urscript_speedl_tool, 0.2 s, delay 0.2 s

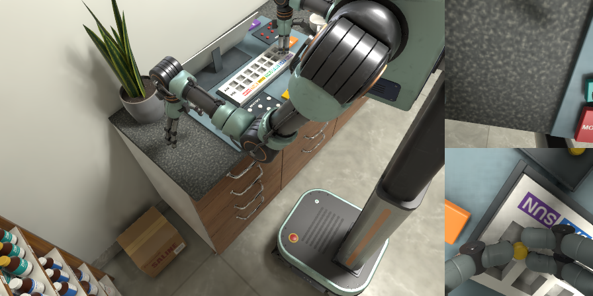R 141 862 1057, 0 100 -6, -12 -6 -99, 7, tips 0 -13 129, 12 10 129, -12 12 131. L -222 794 639, 0 100 0, 61 0 79, 126, tips 0 75 145, 12 -74 147, -12 -74 147. Base. Camera 918, -11 82 56, 99 13 0

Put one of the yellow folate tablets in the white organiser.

speedl(in_tool([0.000, -0.001, 0.006, 0.00, 0.00, 0.00]), a=5) # right
rq_move(247) # right
set_thumb([0.000, 0.000, 0.000]) # right
set_index([0.000, 0.000, 0.000]) # right
set_middle([0.000, 0.000, 0.000]) # right
speedl(in_tool([0.002, 0.000, 0.001, 0.00, 0.00, 0.00]), a=5) # left
rq_move(0) # left
set_thumb([0.000, 0.000, 0.000]) # left
set_index([0.000, 0.000, 0.000]) # left
set_middle([0.000, 0.000, 0.000]) # left
set_base([0.000, 0.000, 0.00])
